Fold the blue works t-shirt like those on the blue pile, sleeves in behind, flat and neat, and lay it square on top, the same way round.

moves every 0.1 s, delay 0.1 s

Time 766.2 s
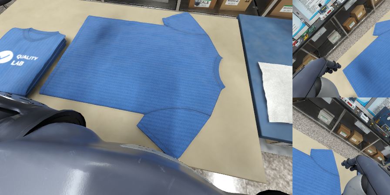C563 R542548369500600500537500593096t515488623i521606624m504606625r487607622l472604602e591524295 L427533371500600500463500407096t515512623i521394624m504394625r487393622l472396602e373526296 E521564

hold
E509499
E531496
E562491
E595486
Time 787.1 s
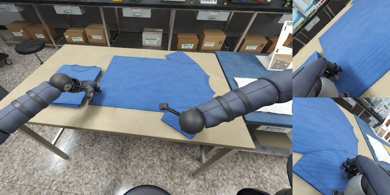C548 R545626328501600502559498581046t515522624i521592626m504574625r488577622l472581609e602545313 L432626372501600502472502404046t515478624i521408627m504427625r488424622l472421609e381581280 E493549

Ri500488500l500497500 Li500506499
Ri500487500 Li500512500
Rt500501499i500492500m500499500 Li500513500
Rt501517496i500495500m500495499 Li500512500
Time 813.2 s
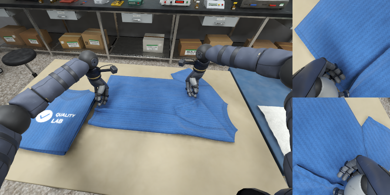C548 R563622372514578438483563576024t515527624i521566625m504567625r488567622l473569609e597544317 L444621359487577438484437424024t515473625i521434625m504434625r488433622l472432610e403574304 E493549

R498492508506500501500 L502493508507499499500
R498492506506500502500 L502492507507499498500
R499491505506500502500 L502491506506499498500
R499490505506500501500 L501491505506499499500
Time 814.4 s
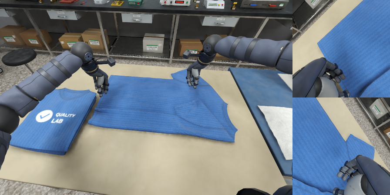C548 R562611378509590458480543588024t515527624i521566625m504567625r488567622l473569609e604538311 L447611366492591458485458411024t515473625i521434625m504434625r488433622l472432610e398571302 E493549

R500500500
B501500501
B509500505
B521500512
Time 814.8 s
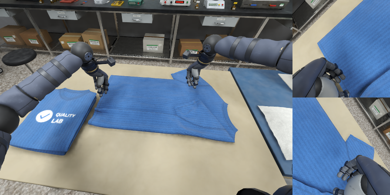C548 R562611378509591459481542589024t515527624i521566625m504567625r488567622l473569609e605538311 L447611366492591458485458411024t515473625i521434625m504434625r488433622l472432610e398571302 E493549

L499502503500500499500 B527500516
B521500513
hold
hold
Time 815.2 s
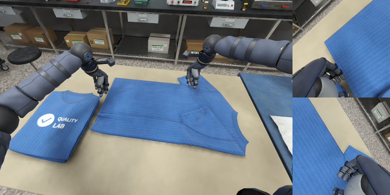C548 R562612377510590458481543588024t515527624i521566625m504567625r488567622l473569609e605537307 L447613365493590458484457411024t515473625i521434625m504434625r488433622l472432610e399571299 E493549

hold
hold
hold
hold
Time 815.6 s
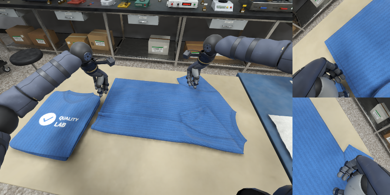C548 R562610379509591459480542589024t515527624i521566625m504567625r488567622l473569609e604538313 L447610367493591459484459410024t515473625i521434625m504434625r488433622l472432610e398571303 E493549

hold
hold
hold
hold
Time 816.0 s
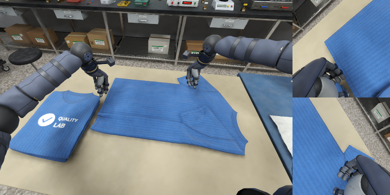C548 R562611378509591459480542588024t515527624i521566625m504567625r488567622l473569609e604538311 L447611366493591458484458411024t515473625i521434625m504434625r488433622l472432610e398571302 E493549

R502501507501500500500t500496500i500504500m500504500r500504500l500504500 L501501508501500500500t500504500i500496500m500496500r500496500l501496500
R505501513503500501500 L503501515503500500500
R508500517504499501500 L506500518504499499500
R509500519505499501500t500499500 L506500519505499499500
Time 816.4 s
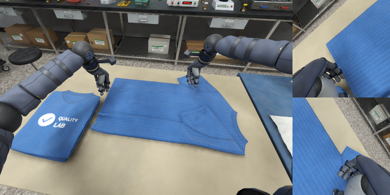C548 R563611381509592461480540590031t515524624i521569625m504570625r488570622l473572609e604538311 L448612370493592461485460409031t515476625i521430625m504430625r488430622l473428610e400571302 E493549

R509501521506499502500 L506500523506499500500
R510502522507499502500 L506501526507499500500
R510503524507500502500 L507502526508499499500
R511503525507500502500 L507503526508499499500
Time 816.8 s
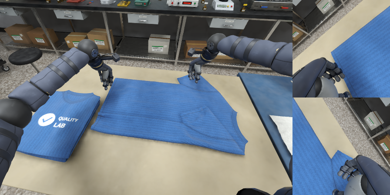C548 R568612391507595470478531593032t515523624i521570625m504570625r488571622l473573609e603541312 L451612381495595469486469406032t515477625i521430625m504430625r488429622l473428610e406570306 E493549

R510503524508499502500 L506504526508499499500
R509504523508499502500 L506504526508499499500
R510506523508499502500e494507504 L505505525508499499500
R510506522508499502500 L505506524508499499500
